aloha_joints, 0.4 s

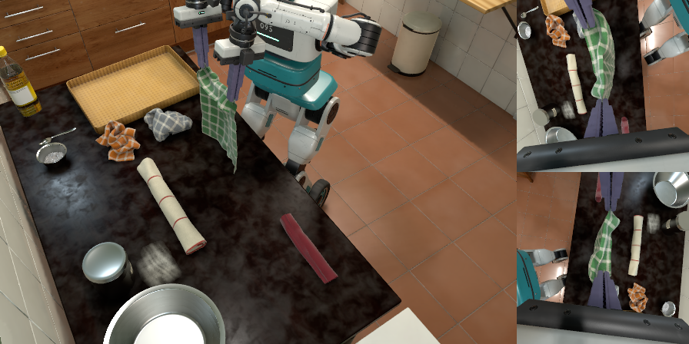R joints 118 26 -75 96 -69 101 11, 414 -50 1112, 19 16 -97, 90 -41 11, 2. L joints 129 28 -97 85 117 -94 -56, 482 112 1107, 19 -8 -98, -90 39 -21, 2. Torso joints 275. Base. Camera 1216 708 1897, -53 -37 -77, -57 82 0
[2.258, 0.495, -1.699, 1.491, 2.038, -1.648, -0.971, 0.02, 2.064, 0.446, -1.310, 1.676, -1.200, 1.764, 0.195, 0.02, 0.275, 0.000, 0.000, 0.000]

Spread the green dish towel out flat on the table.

[2.222, 0.442, -1.692, 1.388, 1.978, -1.610, -1.021, 0.00, 2.073, 0.474, -1.341, 1.673, -1.287, 1.782, 0.137, 0.00, 0.275, 0.000, 0.000, 0.000]
